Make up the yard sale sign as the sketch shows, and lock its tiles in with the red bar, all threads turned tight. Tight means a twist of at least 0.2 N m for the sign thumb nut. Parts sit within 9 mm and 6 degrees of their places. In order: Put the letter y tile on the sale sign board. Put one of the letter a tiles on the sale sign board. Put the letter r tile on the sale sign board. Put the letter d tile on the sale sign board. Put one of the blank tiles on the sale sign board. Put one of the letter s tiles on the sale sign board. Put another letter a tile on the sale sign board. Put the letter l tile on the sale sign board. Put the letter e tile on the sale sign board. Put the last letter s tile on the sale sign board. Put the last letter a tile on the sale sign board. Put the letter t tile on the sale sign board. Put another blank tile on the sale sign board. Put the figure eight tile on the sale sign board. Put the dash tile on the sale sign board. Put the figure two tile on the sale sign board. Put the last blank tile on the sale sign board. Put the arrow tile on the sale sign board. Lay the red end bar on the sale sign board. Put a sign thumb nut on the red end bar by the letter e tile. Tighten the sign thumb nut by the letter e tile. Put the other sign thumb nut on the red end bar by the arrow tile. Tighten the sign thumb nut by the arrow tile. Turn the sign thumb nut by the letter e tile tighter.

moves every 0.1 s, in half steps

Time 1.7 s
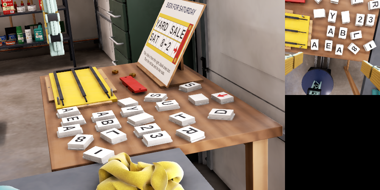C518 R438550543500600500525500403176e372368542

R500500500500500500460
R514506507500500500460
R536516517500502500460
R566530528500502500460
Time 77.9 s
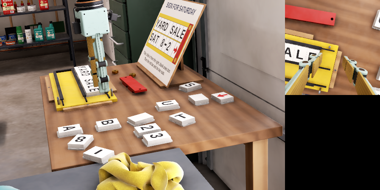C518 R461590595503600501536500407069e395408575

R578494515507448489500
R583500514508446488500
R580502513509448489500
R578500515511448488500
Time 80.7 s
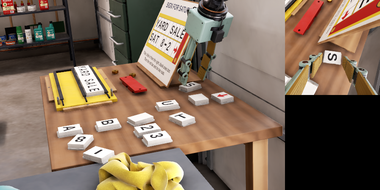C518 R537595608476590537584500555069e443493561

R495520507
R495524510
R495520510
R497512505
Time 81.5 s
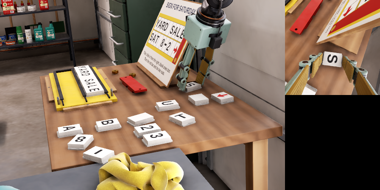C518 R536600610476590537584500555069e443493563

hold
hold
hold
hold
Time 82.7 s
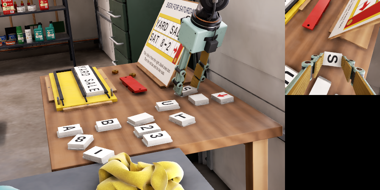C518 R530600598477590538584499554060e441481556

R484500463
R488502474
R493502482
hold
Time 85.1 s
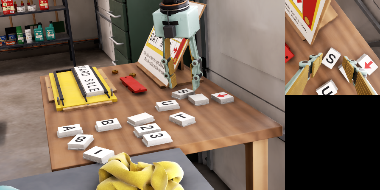C518 R527595594507599512584501445069e426445565

R495500507482558510500
R495500507483556511500
R498504504488544510500
R498508504492528509500
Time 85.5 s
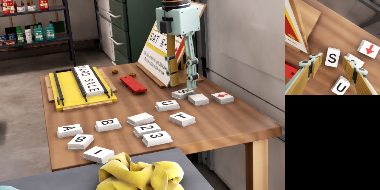C518 R527595595501600501558500418069e426449572

R498506501495514504500
hold
hold
hold
R500500500500500500481
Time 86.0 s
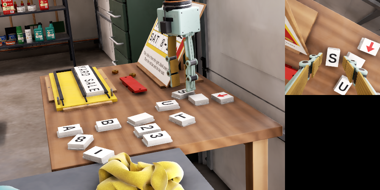C518 R527596595500600500555499416069e427451573

hold
hold
hold
hold
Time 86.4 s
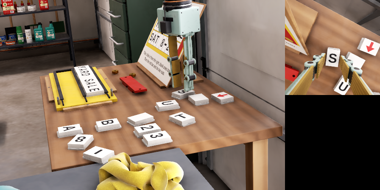C518 R527596595500600500555499416050e427451573

hold
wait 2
R502512499
R502524499
R502528499
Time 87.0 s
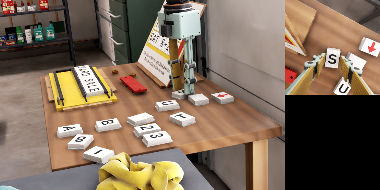C518 R527599595500600500555500416050e428453573

R500518500500500500500
hold
R500502500
R500500500
hold
R500500500500500500484
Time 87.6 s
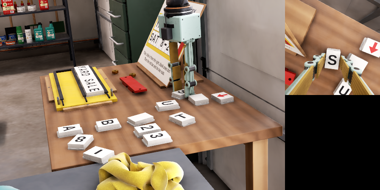C518 R527601595500600500555500416050e429454573

R500500500
hold
hold
R500498500
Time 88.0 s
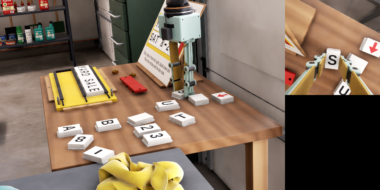C518 R527601595500600500555500416044e429454573

R500484500
R496466498
R475452495500502500500
R448450492500506500500
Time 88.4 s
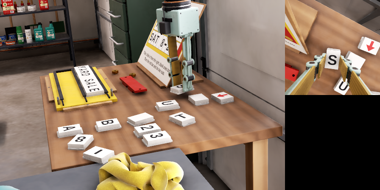C518 R525595594501600500554499416044e426448572

R413456487500510503500
R388466483500512503500
R378482480498512504500
R377492479500512506500
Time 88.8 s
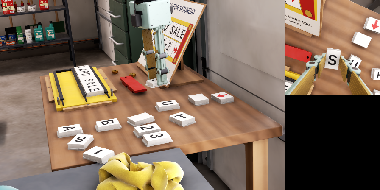C518 R503588591503600500547499412044e413427571

R378500480499514508500
R378500480499514508500
R378500480498512507500
R377500479498512507500
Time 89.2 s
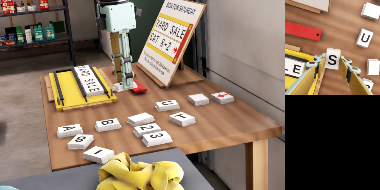C518 R477588587503600500538499408044e401412569

R377500482500514506500
R379500482500514506500
R388500483498512507500
R402504484498510507500
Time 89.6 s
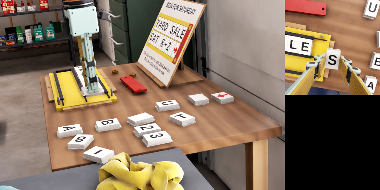C518 R451587583503600500528499404044e390401568

R429520487498506507500
R457534492500504506500
R479540497
R494536500
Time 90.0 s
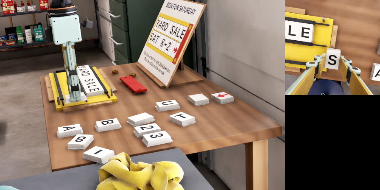C518 R440593582500600500525500403044e391402569

R500522500
hold
hold
hold
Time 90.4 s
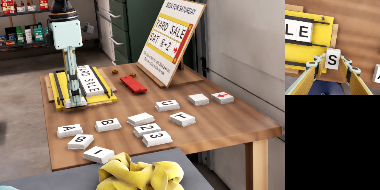C518 R440596582500600500525500403044e393404569

R501506502
R501508504
R497508515
R491504529
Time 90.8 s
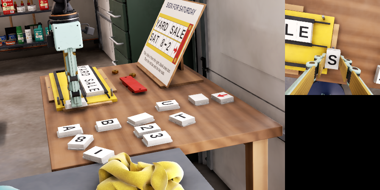C518 R439597583500600500525500403044e393405571

R486504546
R486504557
R486502557
R486502549
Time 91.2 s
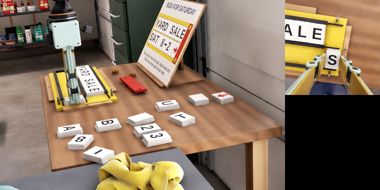C518 R437598594500600499525499403044e391405579

R491502529
hold
hold
hold
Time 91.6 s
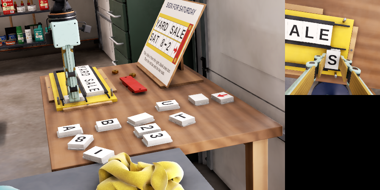C518 R436598598500600500525500403044e391405581

R500502500500502500510
R500502500500500500508
R500502500500500500500
hold
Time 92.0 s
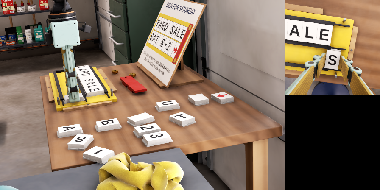C518 R436598598500600500525500403052e391405581

hold
hold
R500492500
R500474500
R502460487
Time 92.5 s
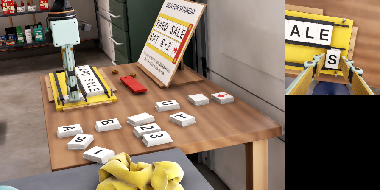C518 R436596598500600500525500403052e389404580

R503456466
R508468438
R510486413
R512498397
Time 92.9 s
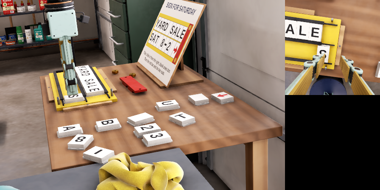C518 R437589586500600500525500403052e386399570

R511500393
R511500393
R511502393
R511502393
